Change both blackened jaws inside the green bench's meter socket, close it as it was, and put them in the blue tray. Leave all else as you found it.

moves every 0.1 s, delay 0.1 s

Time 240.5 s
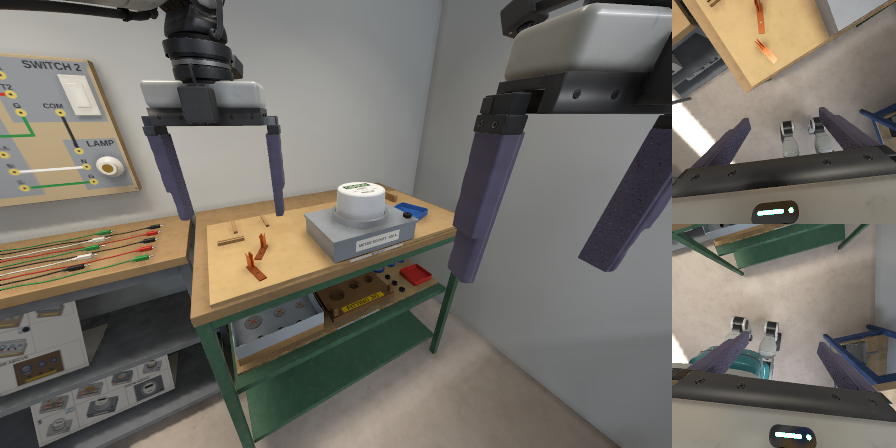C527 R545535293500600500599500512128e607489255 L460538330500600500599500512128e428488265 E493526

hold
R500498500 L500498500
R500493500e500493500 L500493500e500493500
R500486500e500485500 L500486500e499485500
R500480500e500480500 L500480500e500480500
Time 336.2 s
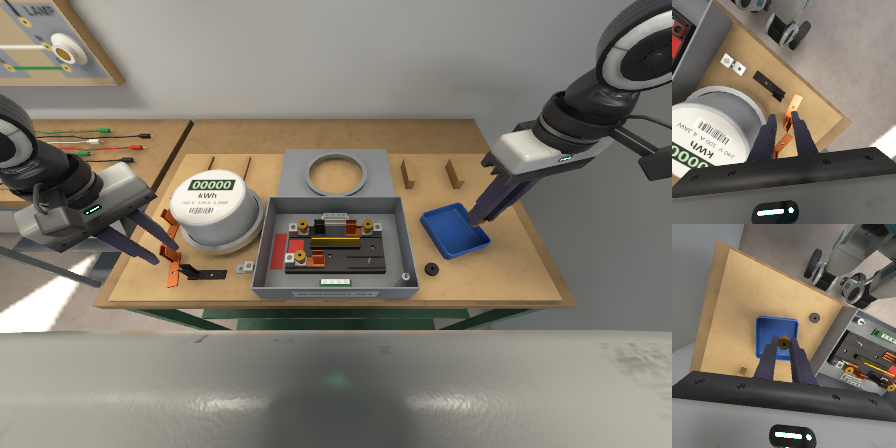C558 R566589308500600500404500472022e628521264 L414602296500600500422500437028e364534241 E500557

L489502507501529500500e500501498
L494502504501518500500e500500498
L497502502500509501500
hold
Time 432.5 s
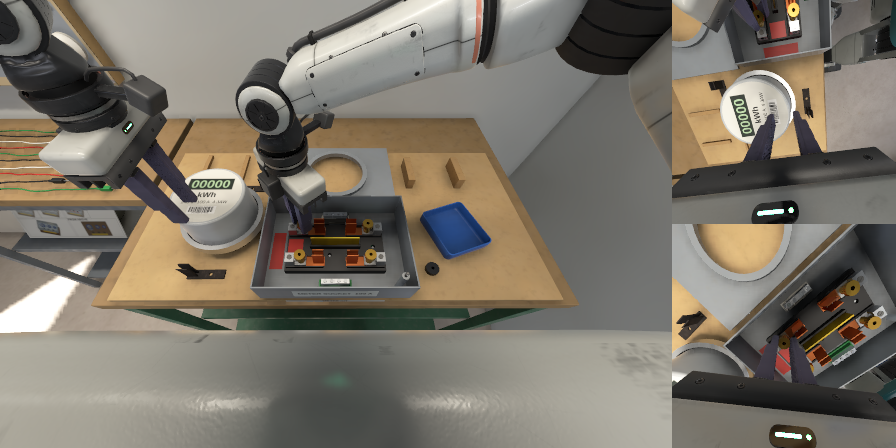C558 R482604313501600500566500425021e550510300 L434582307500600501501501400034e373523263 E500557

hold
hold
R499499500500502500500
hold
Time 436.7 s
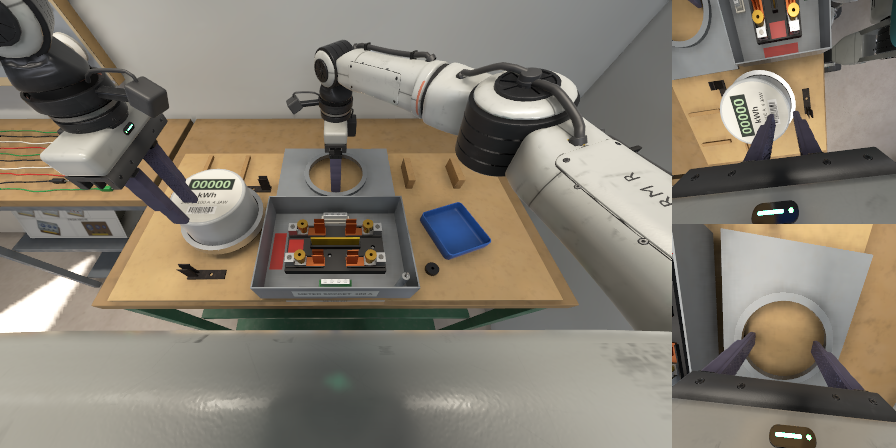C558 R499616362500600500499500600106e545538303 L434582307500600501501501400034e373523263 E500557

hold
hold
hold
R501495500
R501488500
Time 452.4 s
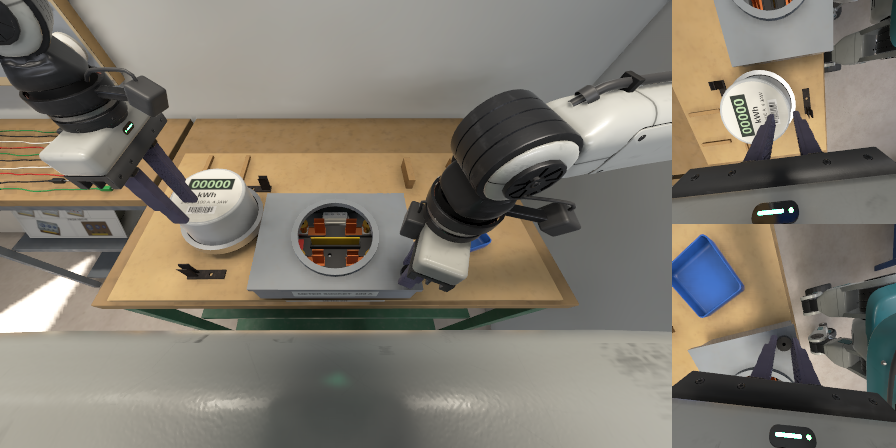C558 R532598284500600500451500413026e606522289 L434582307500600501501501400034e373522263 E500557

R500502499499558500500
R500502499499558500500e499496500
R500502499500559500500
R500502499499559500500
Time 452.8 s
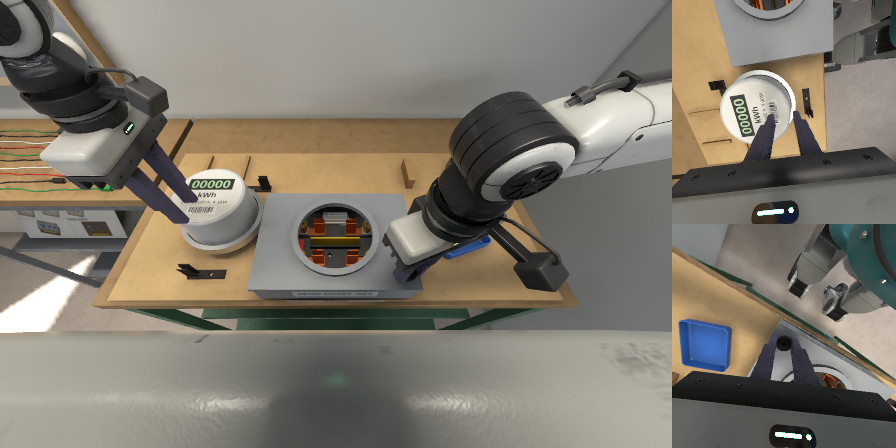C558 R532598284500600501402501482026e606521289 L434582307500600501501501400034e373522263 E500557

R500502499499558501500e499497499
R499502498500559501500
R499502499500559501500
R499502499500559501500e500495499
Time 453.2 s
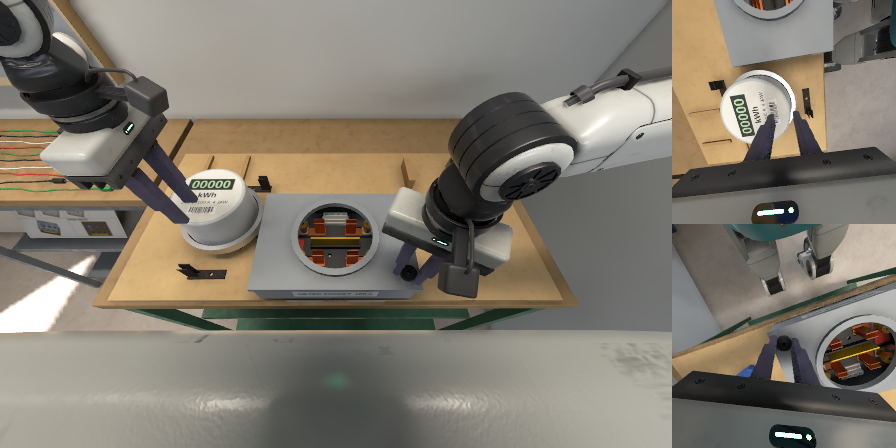C558 R532598284501600500423500564026e606519289 L434582307500600501501501400034e373522263 E500557

R499502499500559501500
R499502499500556501500
R499502499500541501500
R499502499500523501510
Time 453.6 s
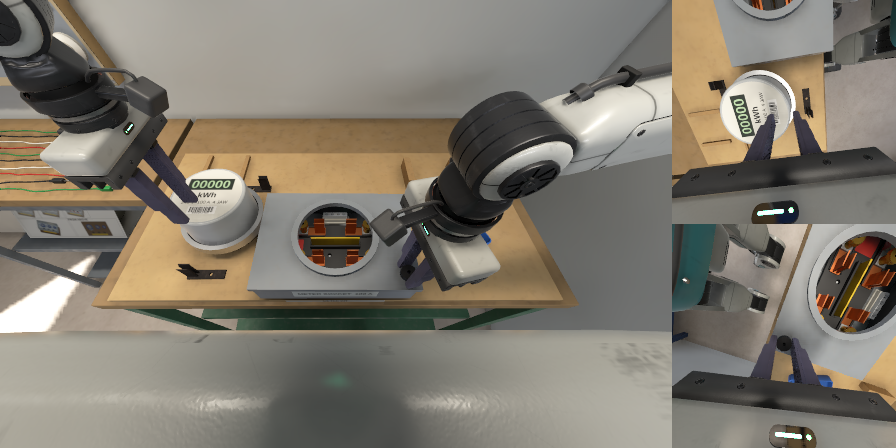C558 R532598284501600500493500600026e605518289 L434582307500600501501501400034e373522263 E500557

R499502499500510501503
R497502500
R491501503e491496505
R486500504
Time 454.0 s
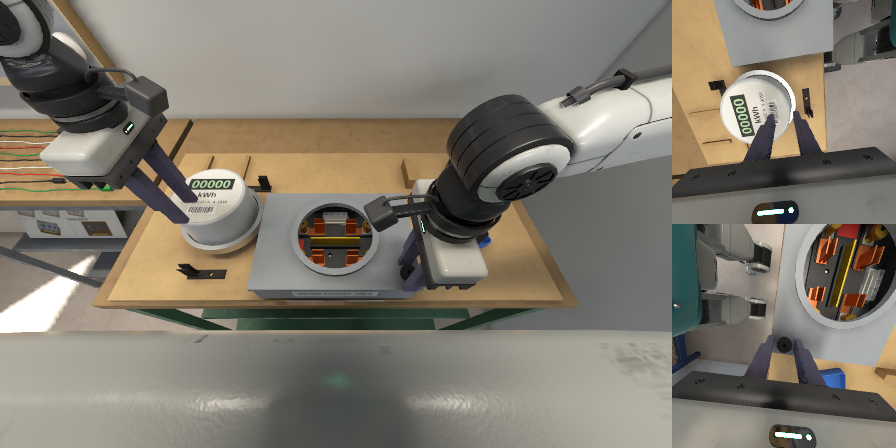C558 R530598284500600500498500600036e604517290 L434582307500600501501501400034e373522263 E500557

R489499498
R498499493
R515500493
R528500496
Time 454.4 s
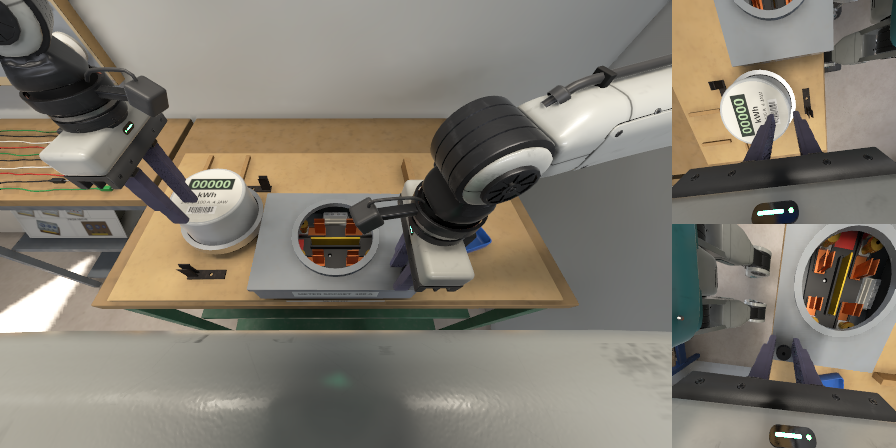C558 R531598283499600501498499600030e604517289 L434582307500600500501500400034e373522262 E500557

R524500501
R509500506
R487501506
R472501502
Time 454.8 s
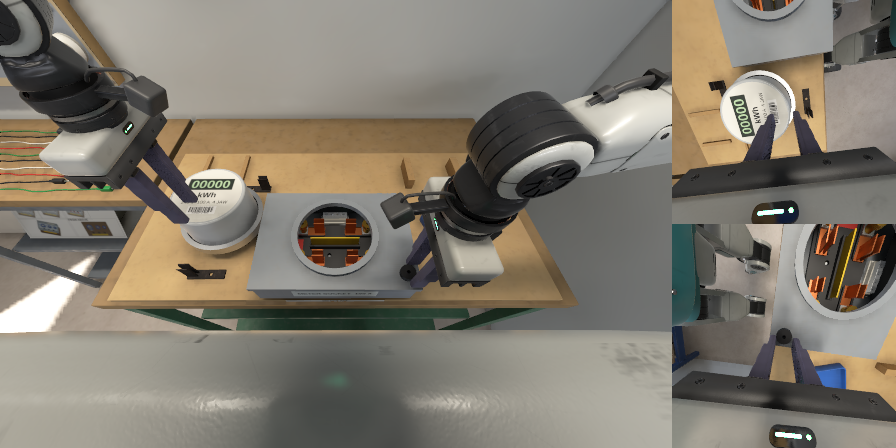C558 R532598284500600499498501600030e607518288 L434582307500600501501501400034e373522263 E500557

R477500497
R493500493
R515500493e515498489
R528500497
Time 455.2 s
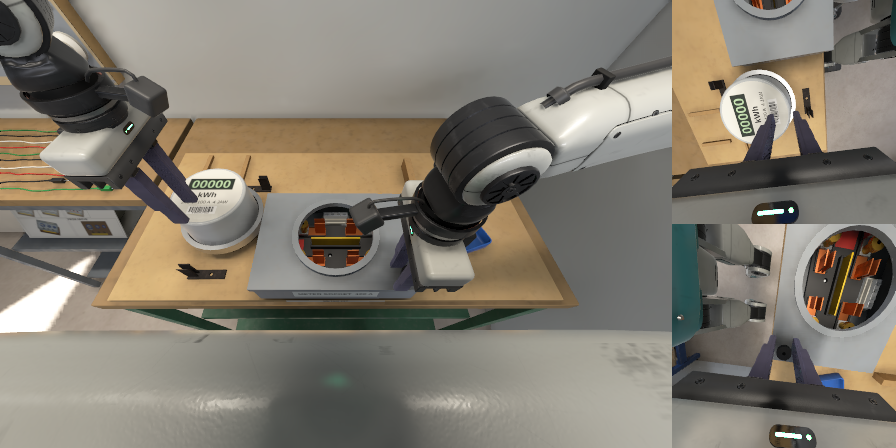C558 R530598283500600500498499600030e604517289 L434582307500600500501500400034e373522262 E500557

R523500501
R508500506
R487500507
R472500503
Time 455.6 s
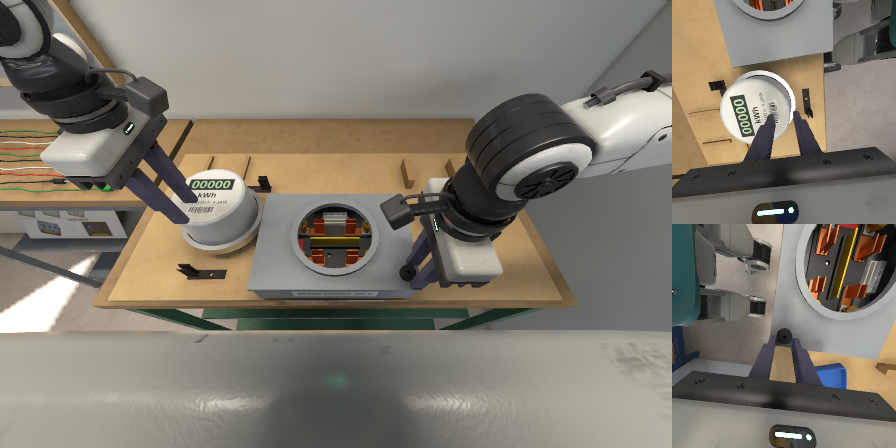C558 R533598285500600499498501600030e607518288 L434582307500600501501501400034e373522263 E500557

R477500497
R493499493
R515500493
R528500496
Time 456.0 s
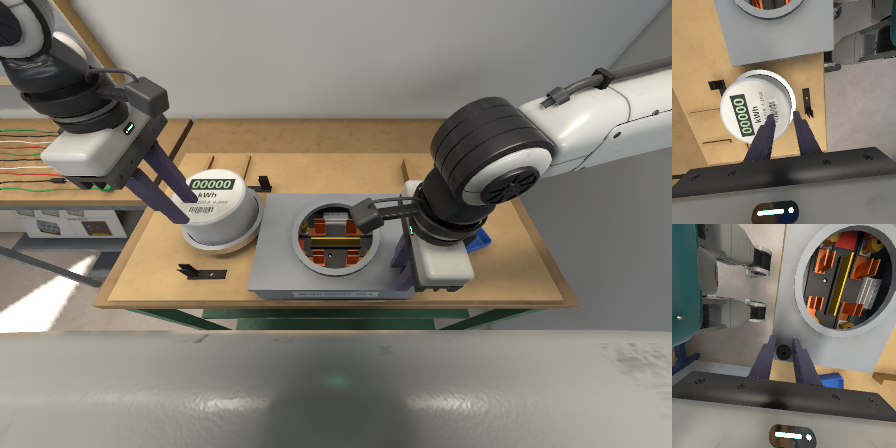C558 R530598283500600500498500600030e604517289 L434583307500600500501500400034e373522262 E500557

R523500501
R507500506
R486500507e484495511
R473500503e470492520
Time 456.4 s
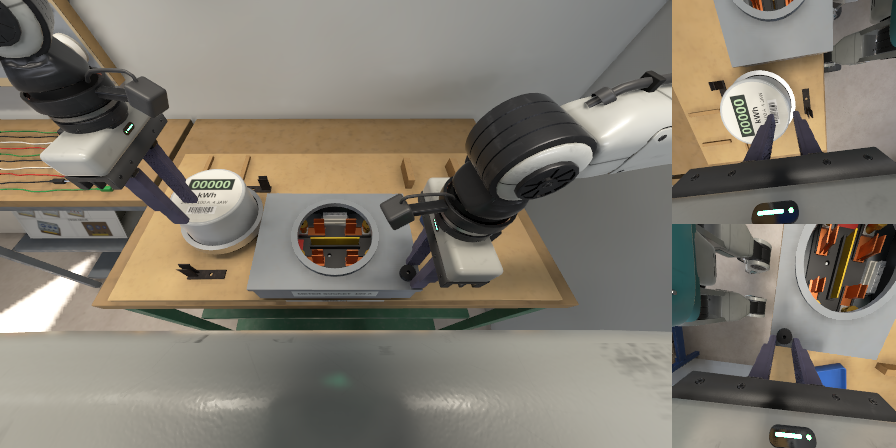C558 R533598285500600499498501600030e607518288 L434582307500600501501501400034e373522263 E500557

R478500497
R493500492
R514500493
R528500497
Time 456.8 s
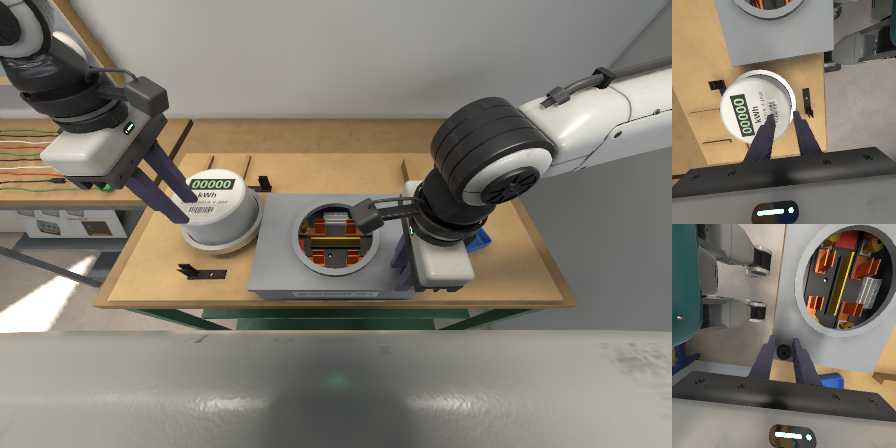C558 R531598283499600501498499600030e604517289 L434583307500600500501500400034e373522262 E500557

R523500501
R508500506
R487500506
R473500502
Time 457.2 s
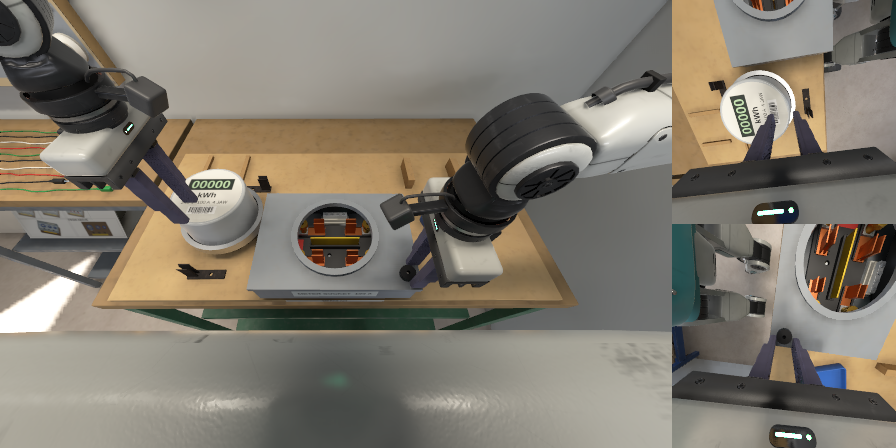C558 R533598284500600499498501600030e607518288 L434582307500600501501501400034e373522263 E500557

R477500497
R493500493
R514500493e515498489
R528500497
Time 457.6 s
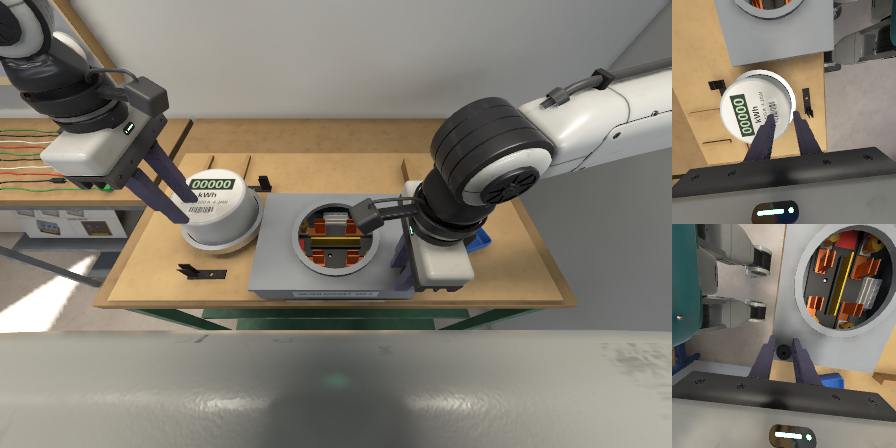C558 R530598283500600500498500600030e604517289 L434582307500600500501500400034e373522262 E500557

R523499501
R510500505
R495500503
R486500498
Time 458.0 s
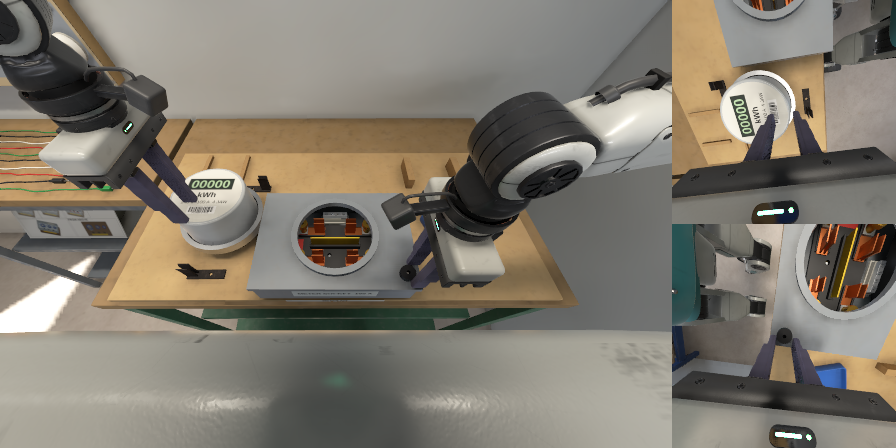C558 R534598284500600500498500600029e609518286 L434582307500600501501501400034e373522263 E500557

R488500498
hold
hold
hold
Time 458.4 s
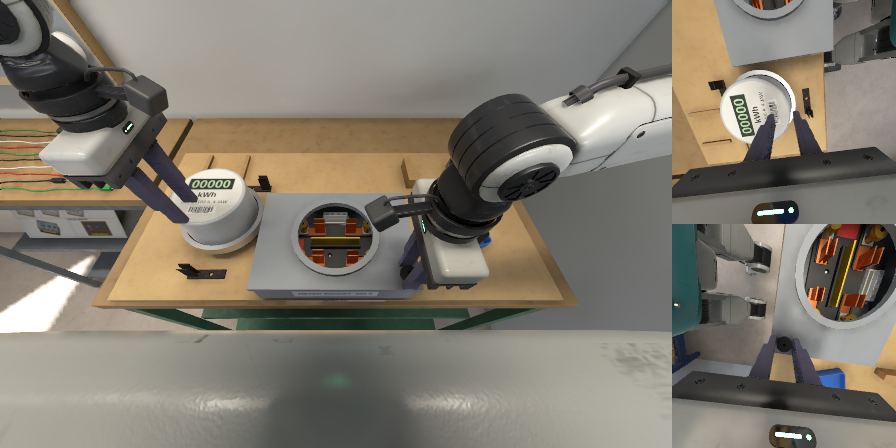C558 R532598284500600500498500600029e605517289 L434582307500600501501501400034e373522263 E500557

R492500503
R486500504
R489500498
R498499493
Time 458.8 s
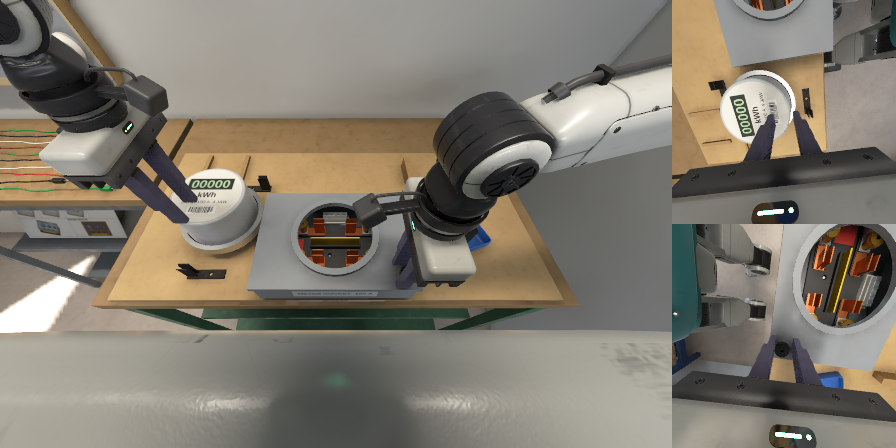C558 R528598284500600500498500600029e601517291 L434582307500600501501501400034e373522263 E500557

R515500493
R528500497
R524500501
R508500506e505498495
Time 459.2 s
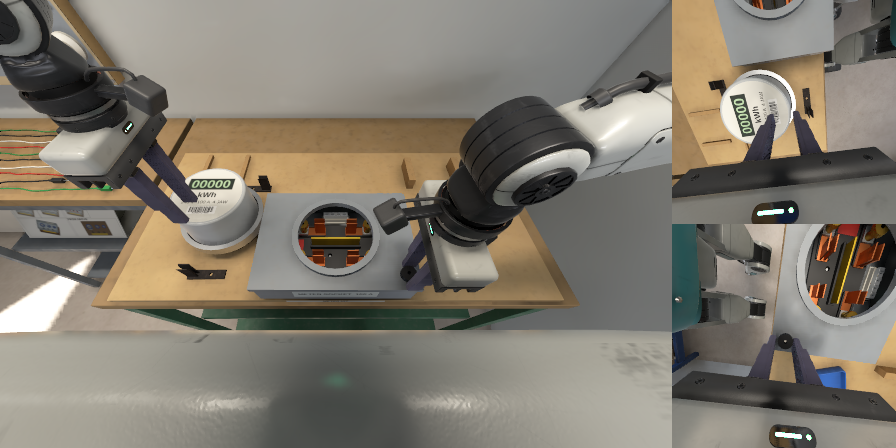C558 R535598284499600500498500600029e609518286 L434582307500600501501501400034e373522263 E500557

R486500507
R472500502
R477500497
R494500493
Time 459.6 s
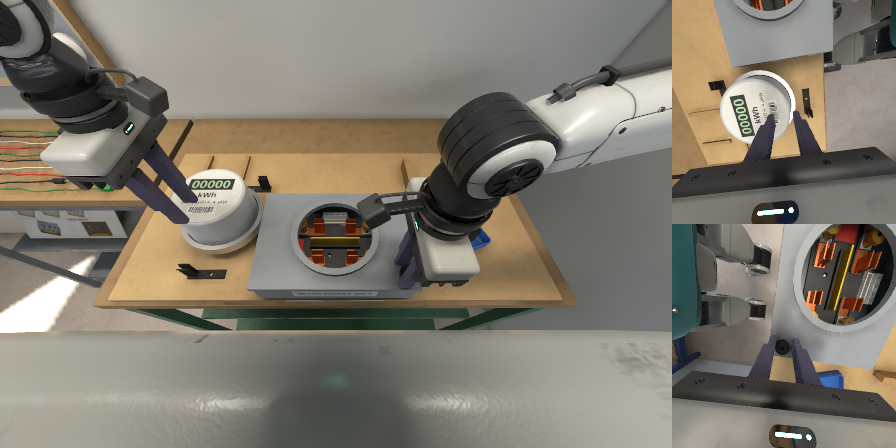C558 R528598283500600499498501600029e602517291 L434583307500600500501500400034e373522263 E500557

R515500493
R528500497
R523500501
R508500506
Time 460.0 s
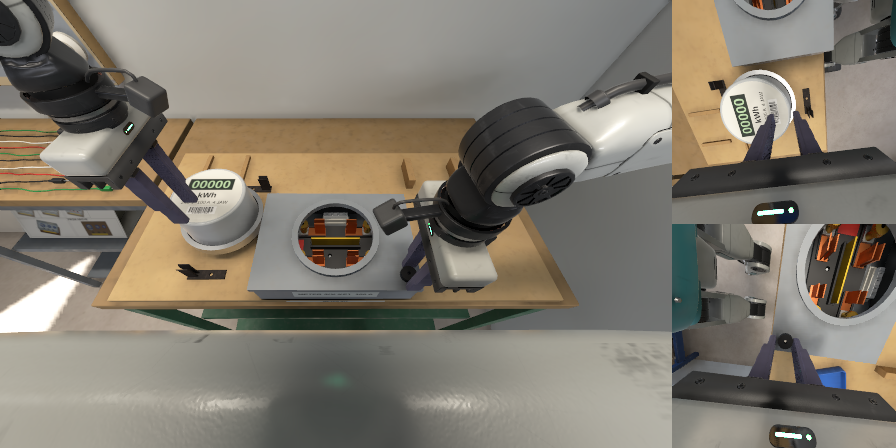C558 R535598284499600500498500600029e609518286 L434582307500600501501501400034e373522263 E500557

R487500506
R473500502e469494521
R477500497e474494516
R493500493e491497504
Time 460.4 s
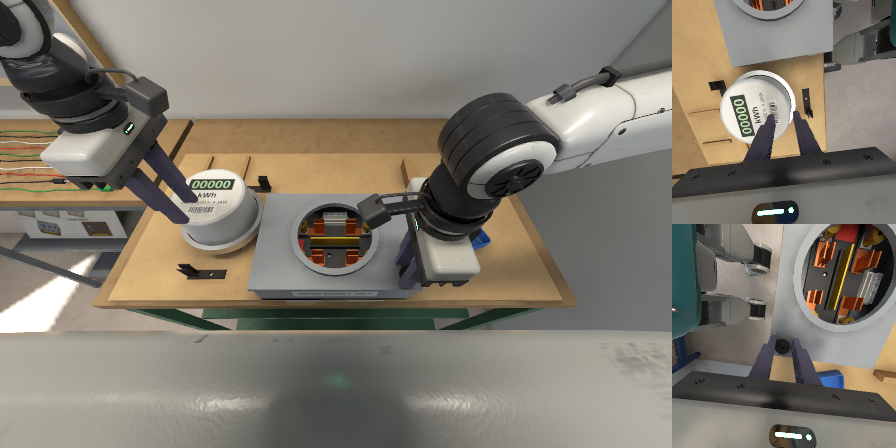C558 R528598283500600500498500600029e602517291 L434583307500600501501501400034e373522263 E500557

R515500493e515500489
R528500497
R523499501
R508500506
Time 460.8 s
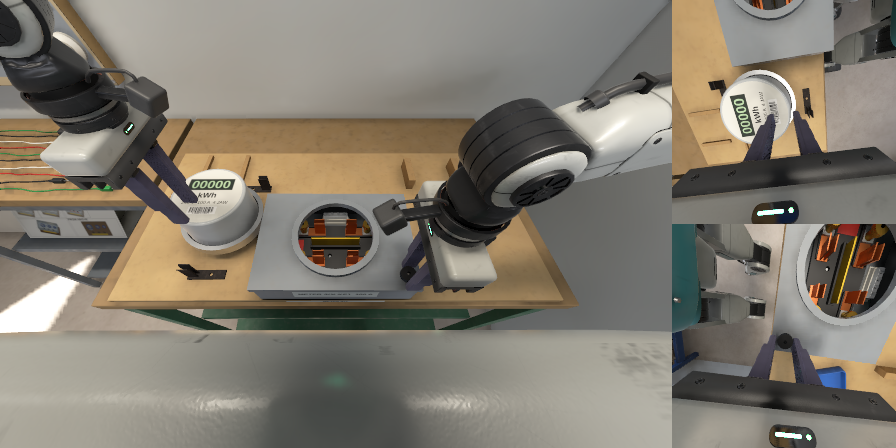C558 R535598283499600500498500600029e609518286 L434582307500600501501501400034e373522263 E500557

R487500507
R472500502
R476500498
R491500494
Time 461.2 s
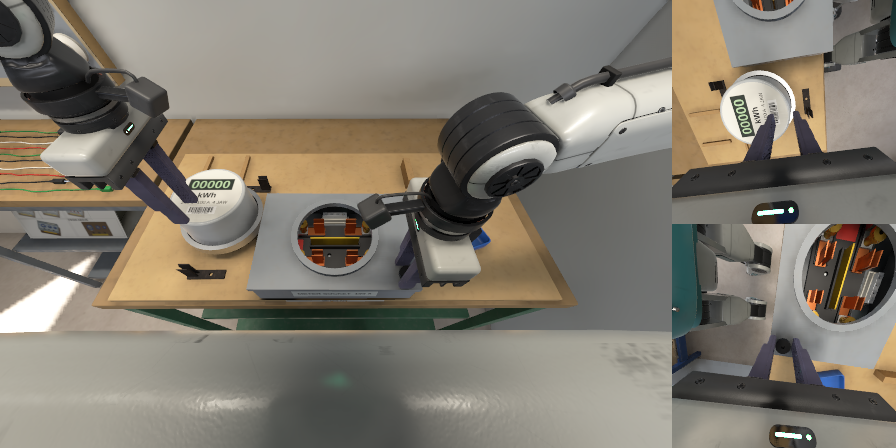C558 R528598284500600500498500600029e602517291 L434583307500600501501501400034e373522263 E500557

R507500495
R514500501
R514500501499501499470
hold
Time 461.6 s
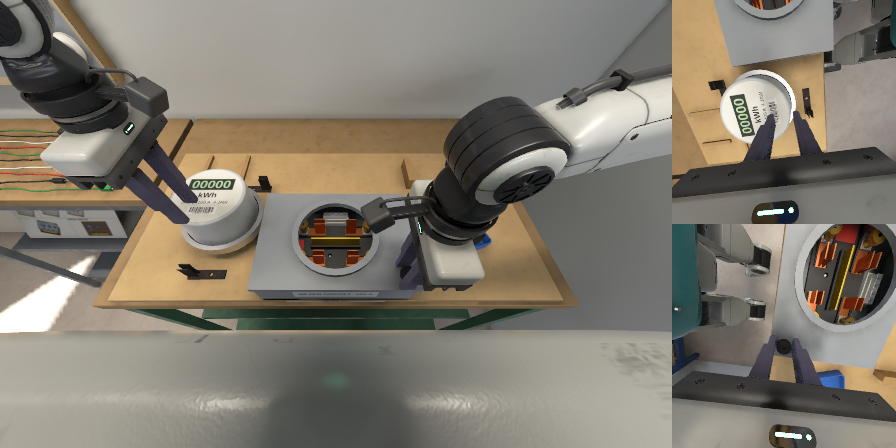C558 R531598284500600500498500600029e605518289 L434582307500600501501501400034e373522263 E500557

hold
hold
hold
hold
R499500499500503500500
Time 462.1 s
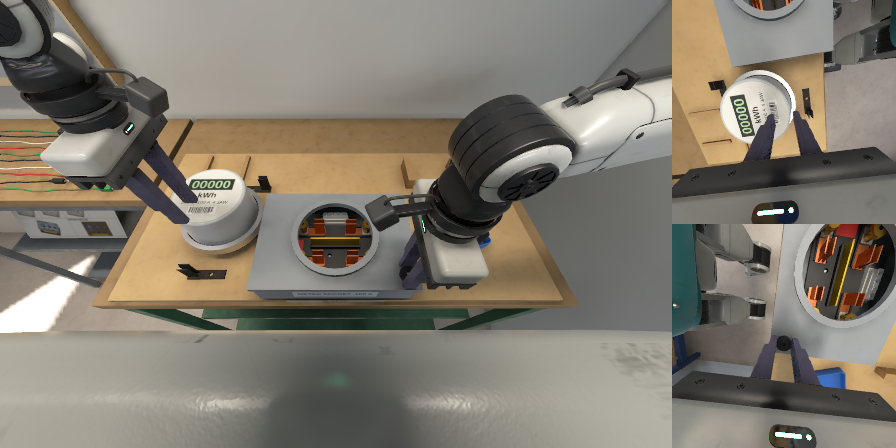C558 R532598284500600500499500600026e606518289 L434583307500600501501501400034e373522263 E500557

R499500499500522500500
R499500499500543500500e500493499
R500500499500553500500
R501500499499555500500
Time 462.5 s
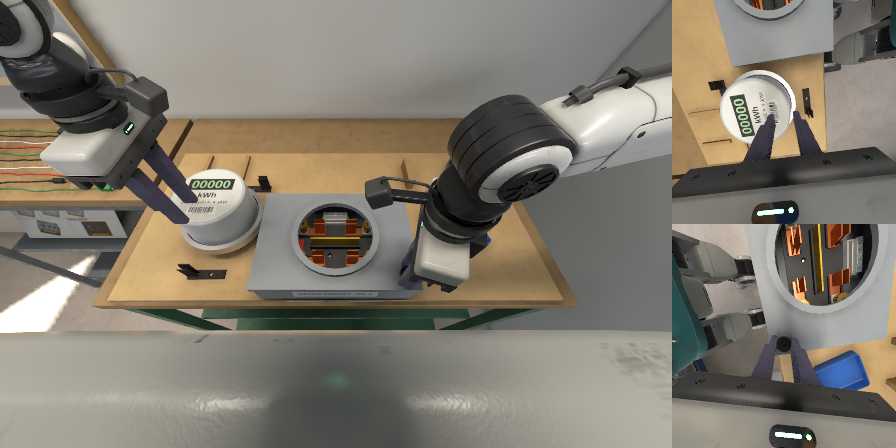C558 R532598284500600500548500588025e605515288 L434582307500600500501500400034e373522263 E500557

R500500499499556501500
R500500498499556501500e499494498
R500500498499557500500
R500500498499558500500
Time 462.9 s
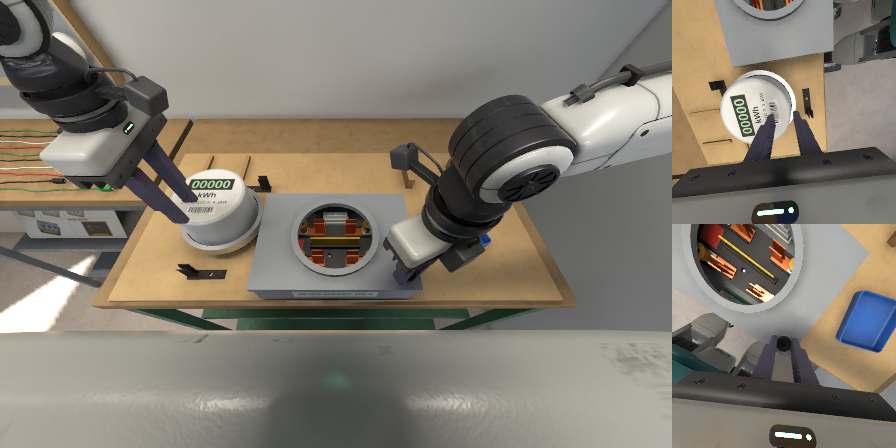C558 R532598284500600500599500517027e605514288 L434583307500600501501501400034e373522263 E500557

R499500499500558501500e499494498
R499500500500555501500
R499500500500541501500
R500500501500524500500
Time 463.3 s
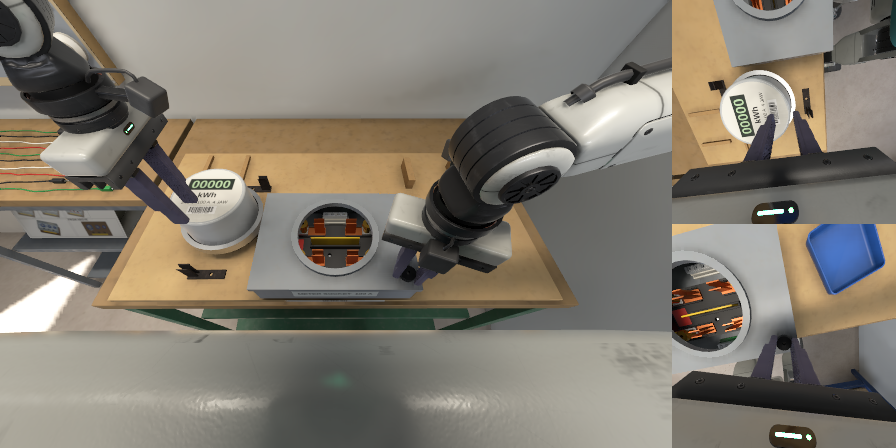C558 R532598283500600500589500455025e604512288 L434582307500600501501501400034e373522263 E500557

R500500501500512500500
hold
hold
R500500500500519500500
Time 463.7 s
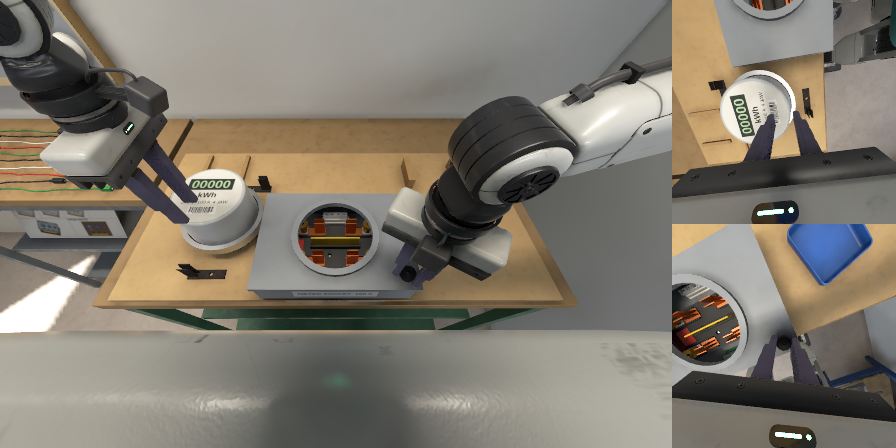C558 R532598284500600500584500446026e604512288 L434582307500600501501501400034e373522263 E500557

R500500500500533501500e499495498
R500500500500525501500
R500500500500511500500
hold
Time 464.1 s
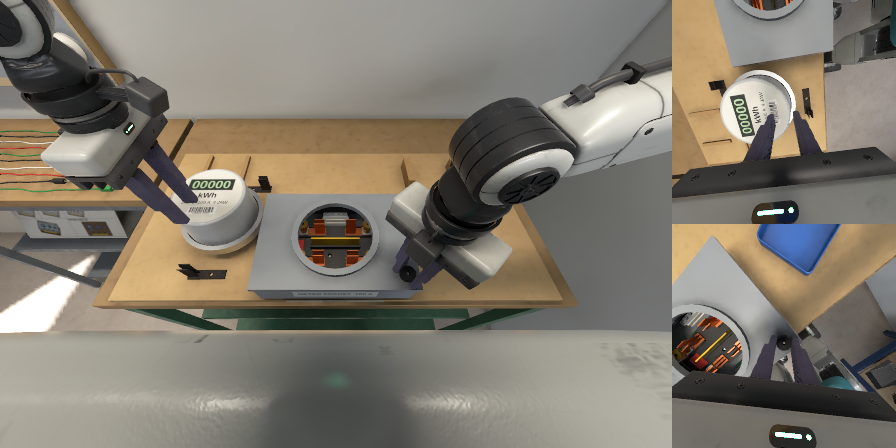C558 R532598284500600500566500424027e604510287 L434583307500600501501501400034e373522263 E500557

hold
R500499500500501500513 L497500502500500498540
L493500506500500496540
L489501511499500493540
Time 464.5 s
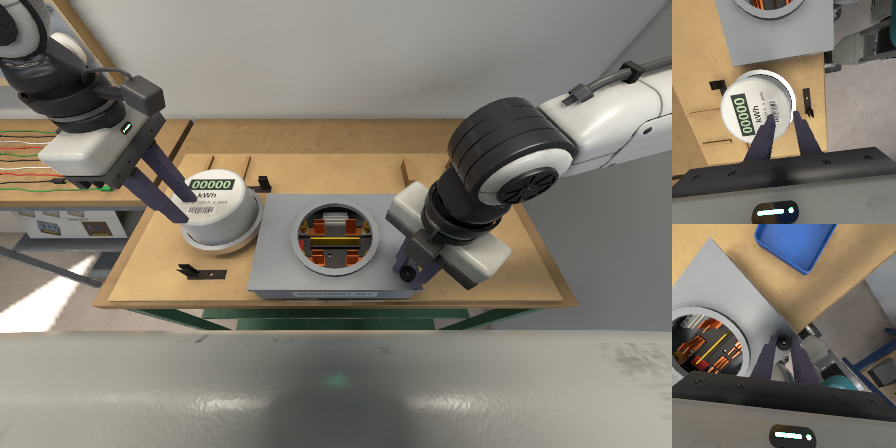C558 R531598284500600500565500424027e604510287 L432583308503600501501501400034e372523261 E500557

R500498500 L485502514500500490540
R500494500 L481502517500499488540
R498489501500499500508 L479502518500499487540
R491484505500491500500 L480502518500500488540
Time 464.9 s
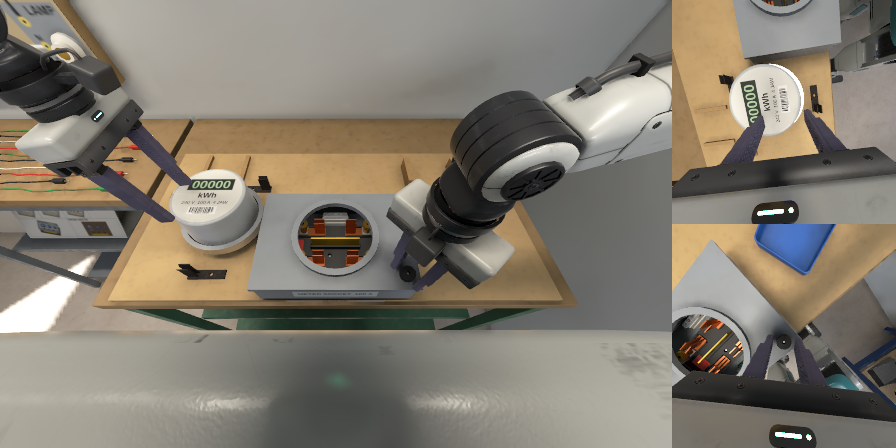C558 R531596284500600500565500424048e604509287 L424583315520598500501500400095e368527254 E500557

R482482510500482500540 L482503517501500489533
R469486516500471500540 L485506514501500491500
R457491521500461500540 L490508509500500494500
R452494525500455500540 L495508505500499497500
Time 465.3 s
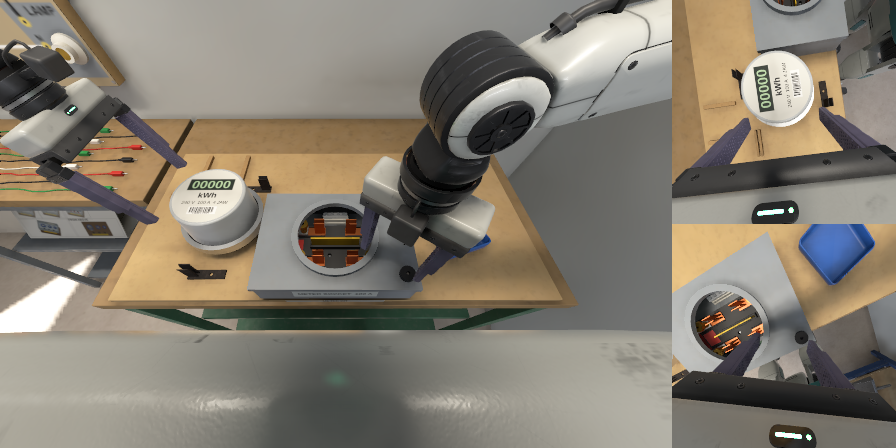C558 R519590290500600500590500457108e592508293 L418586321533594500501500400128e367530251 E500557

R451495526500454500500e453505520 L498506502
R450495525500453500500e452505516 L500503500
R450495525501453500500 L500502500
R450495526501453501500 L500502500
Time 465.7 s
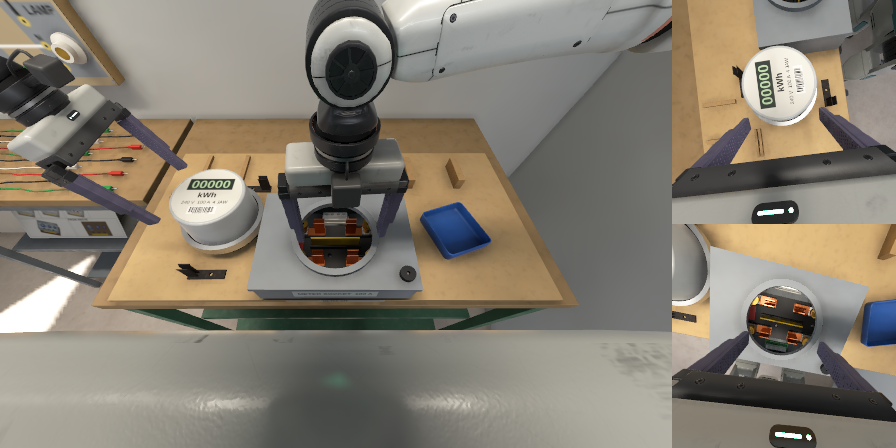C558 R497587301501600499597500526128e571511301 L418587321534594501502500400128e367530251 E500557

R451495527501453501500
R451495527501454501500
R452495526501455501500e451509499
R456496523503460504500e462506497
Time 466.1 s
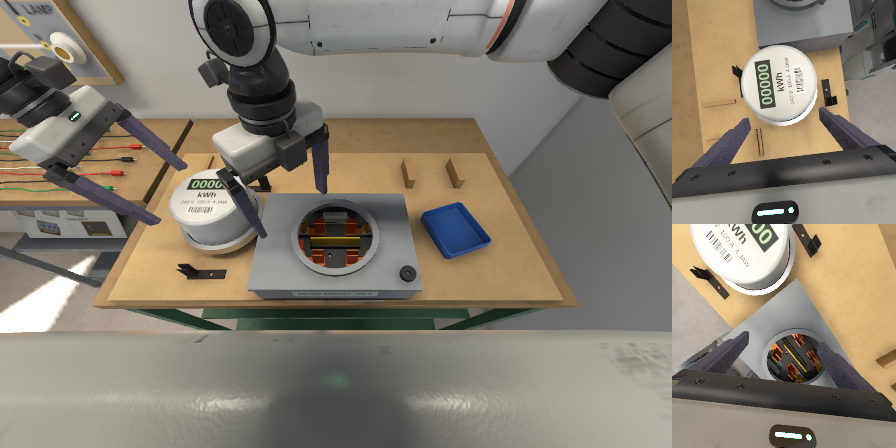C558 R475585312500600498558501582128e550516302 L418588321534594501502500400128e367530251 E500557

R462497520504466507500
R470498516504474511500
R476499513504481514500
R479498511504484515500
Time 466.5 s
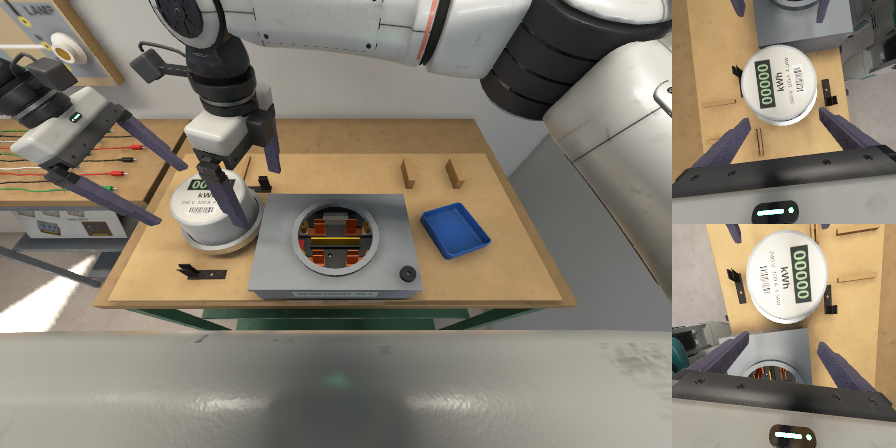C558 R460584319483599500516502599128e544521302 L418588321534594501502500400128e367531251 E500557

R480499510504485515500 L500500500
R483502508503488513500
R488506506502491509500
R493507502501495505500
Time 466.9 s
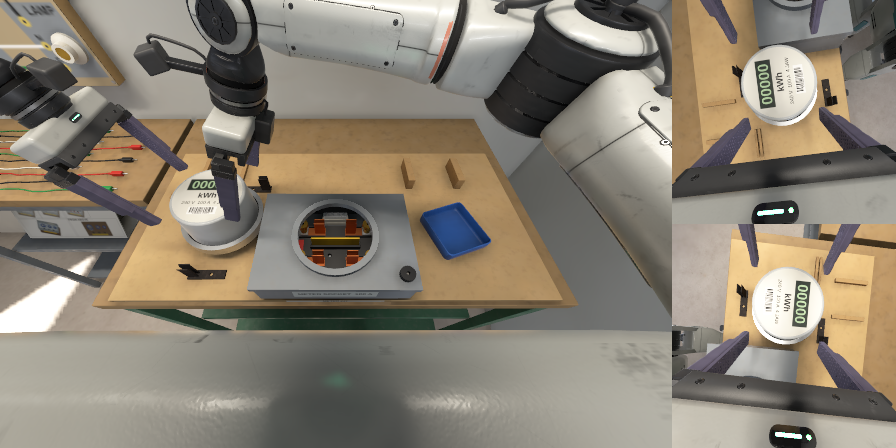C558 R454585321468595500500500600128e548527304 L417588321534594501502500400128e367531251 E500557

R497507501
R500505500500500501500
R500503500
hold
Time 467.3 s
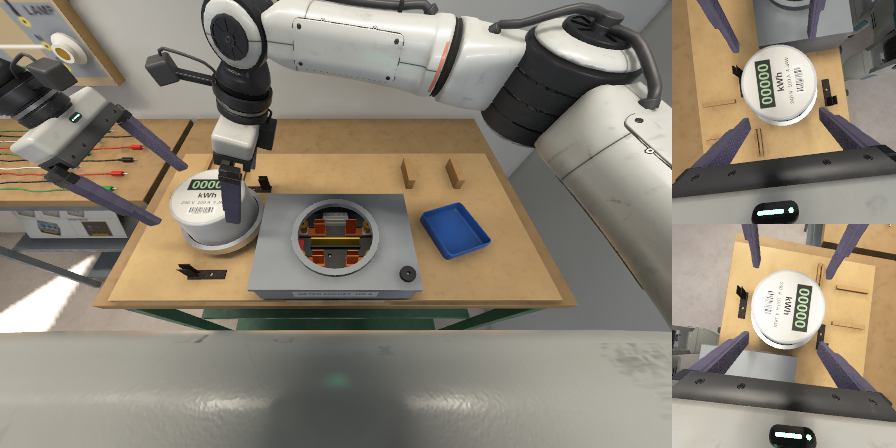C558 R453587321466594499499500600128e549529304 L417588321534594501502500400128e367531251 E500557

R500501500
R500501500
hold
hold
R499504500 L501504500
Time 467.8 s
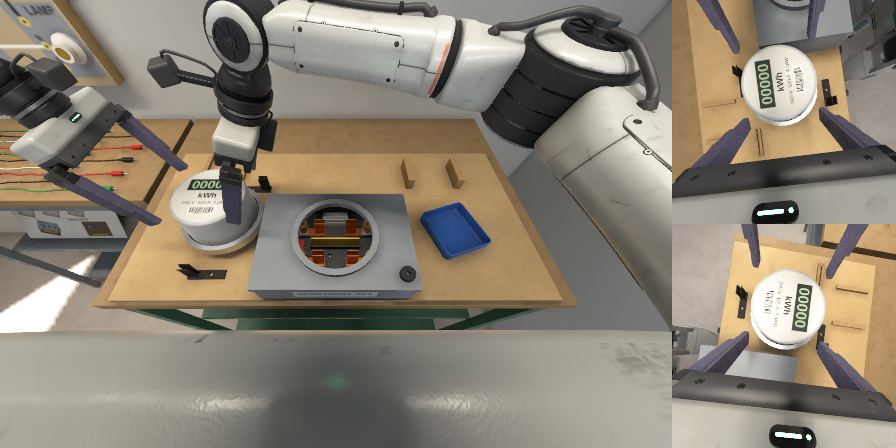C558 R453588322466594499499500600128e549529304 L417588321534594501502500400128e367531251 E500557

R498509501 L502509500
R496518501e495507500 L503517500
R495525500e494510500 L504524501
R494526500e494512500 L506526501500501499500
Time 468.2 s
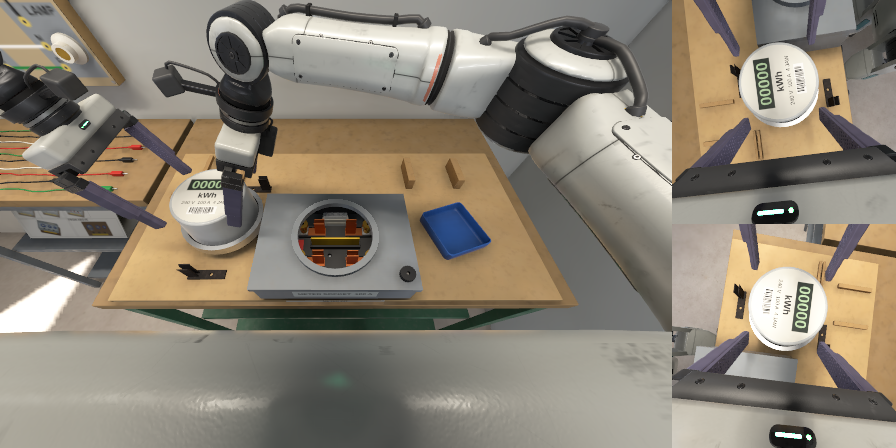C558 R451595322466594499499500600128e547532304 L419595321534594501502500400128e367532251 E500557

R493523500e493511499 L508523500
R490514500 L510515500
R488506500 L511507499
R490501500 L510501500
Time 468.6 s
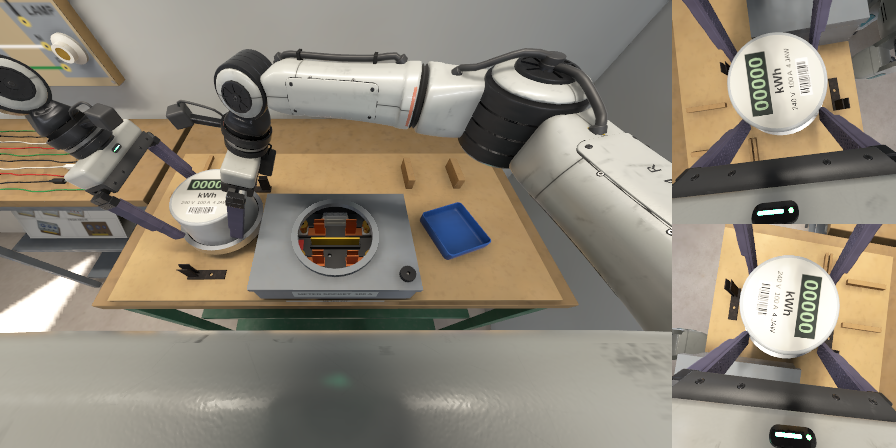C558 R448601321466594499499501600128e543535303 L422601321534594500501500400128e368533253 E500557

R491501501 L510500499
hold
hold
R491499500 L510499499
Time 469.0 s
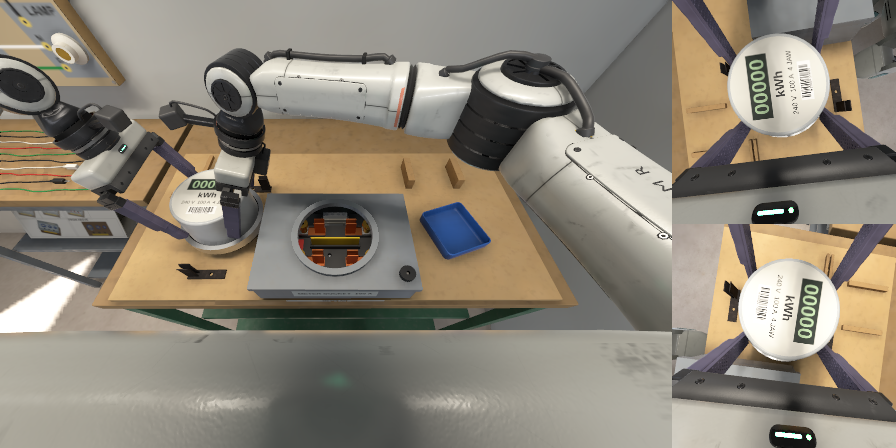C558 R448601322468595499498501600128e542535303 L422601322532595501502500400128e368533254 E500557

R491498500 L510497499
R491492500 L510492499
R491485500 L510485499
R491476500 L510476499
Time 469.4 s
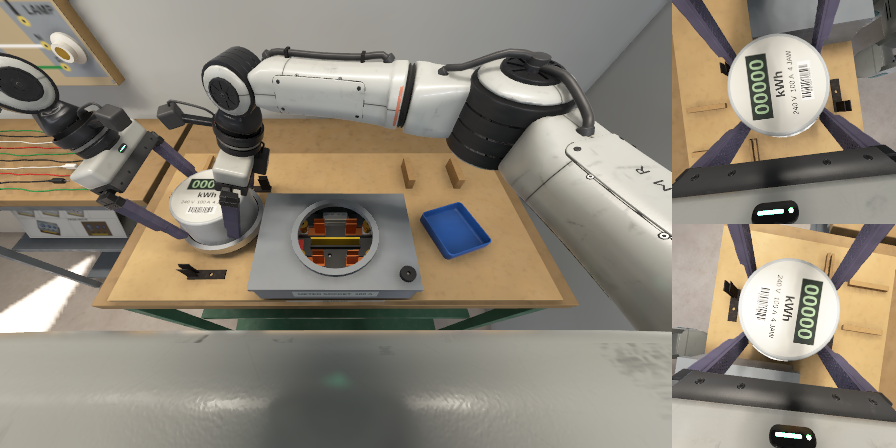C558 R448600322469595499498501600128e541534302 L422600321532595501502500400128e368533253 E500557

R491469499 L510470498500501497500
R491465499 L510467498e501491501
R491463499 L510465498e501490501
R491464500 L510466499e502490503
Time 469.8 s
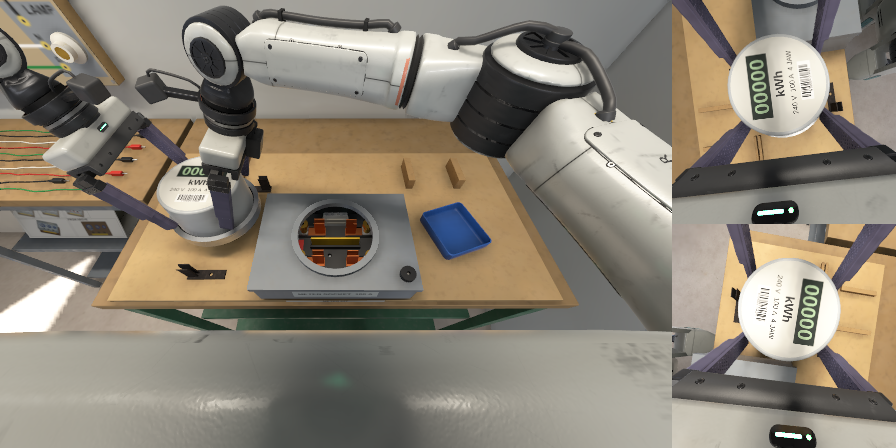C558 R448587322469595499498501600128e541528302 L422587321531595501502500400128e368529254 E500557

R491467500 L510469499
R491475499 L510476498
R491482499 L510484498
R491489499 L509491498
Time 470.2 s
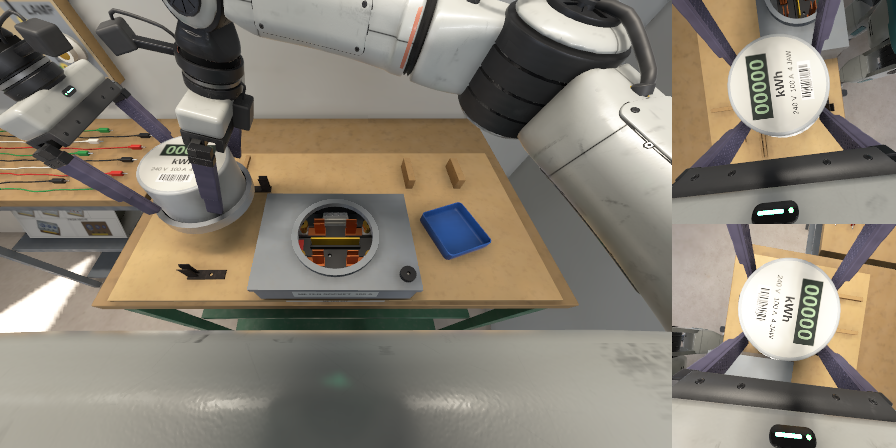C558 R448578322469595499498501600128e540523301 L422578322531595501502500400128e369527255 E500557

hold
hold
hold
R496495498 L515496497
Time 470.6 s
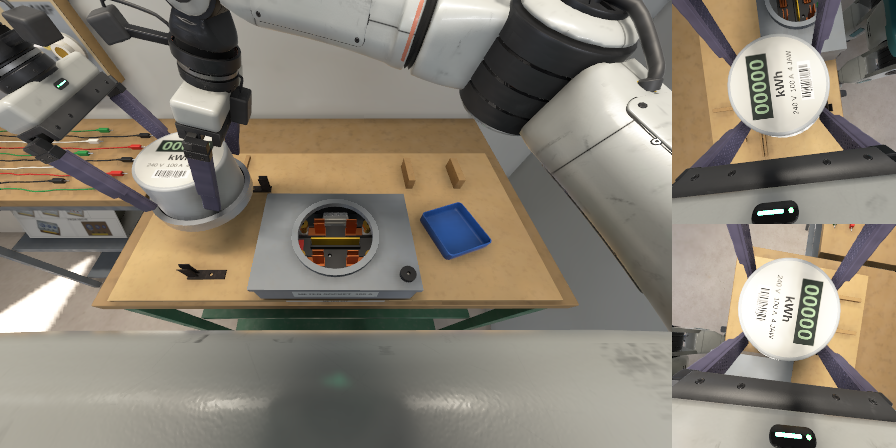C558 R448577322469595499498501600128e540523301 L422577321531595501502500400128e369527254 E500557

R503495496e515497503 L522496495
R514495493e527496505 L533496492
R523495491 L542496490
R528495489 L547496488
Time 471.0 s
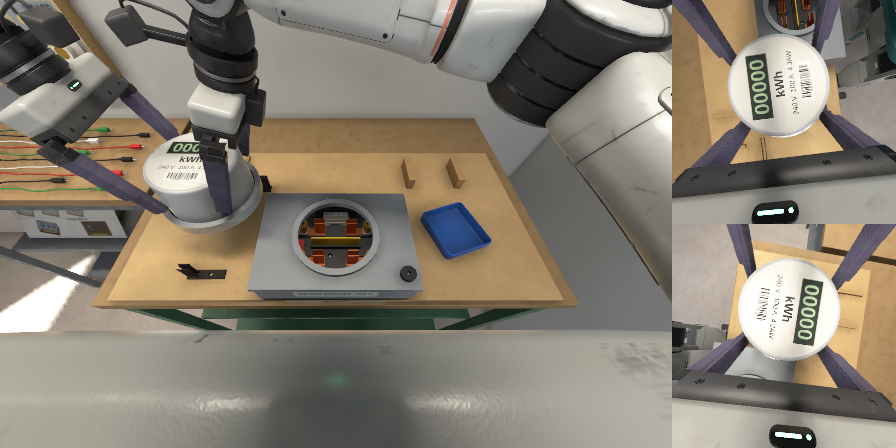C558 R457577319469595499498500600128e551522303 L431577319531595501502500400128e370526257 E500557

R530495488 L549497487
R531495488 L550497487
R531495488e541500498 L550497487e511492517
R531495488500500504500e541500495 L550496487
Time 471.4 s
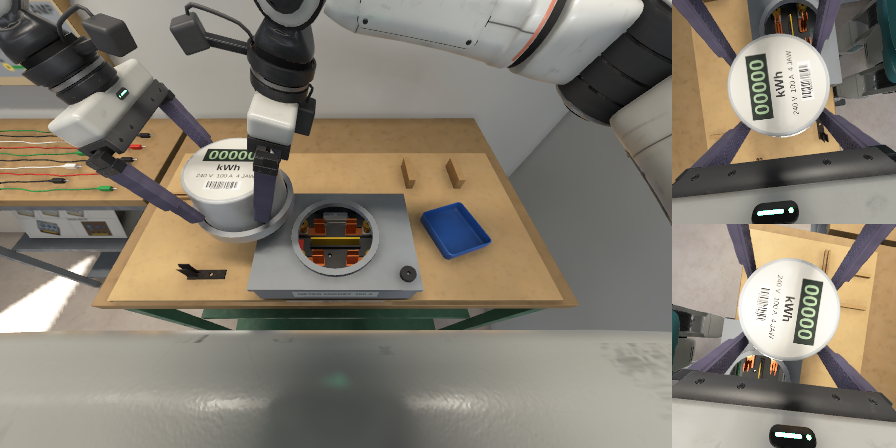C558 R476577314469595499498500600128e569523304 L451577314531595501502500400128e373524263 E500557

R531495488e540501493 L550496486
R531496488 L550496486
R531495488 L550496487
R531495488 L550496487
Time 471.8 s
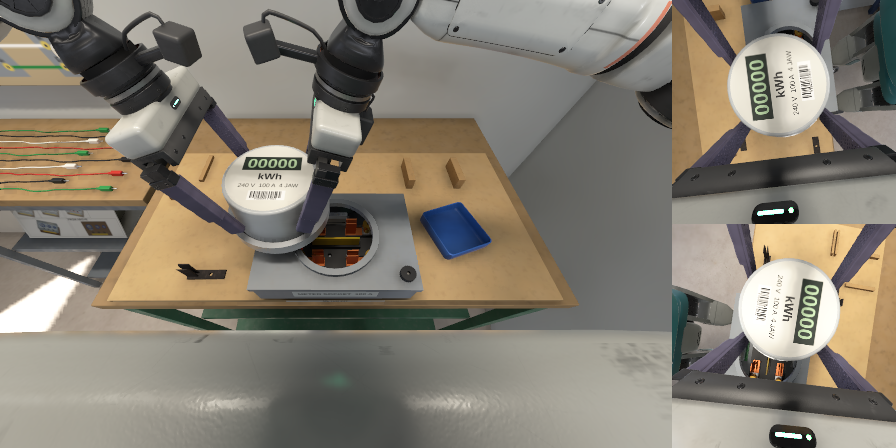C558 R491577310469595499498500600128e586523300 L466577310530595501502500400128e380520273 E500557

R531496489 L550496487
R529496489 L548496488e523490521
R526496490 L545496489500501495500
R518496493 L536496491
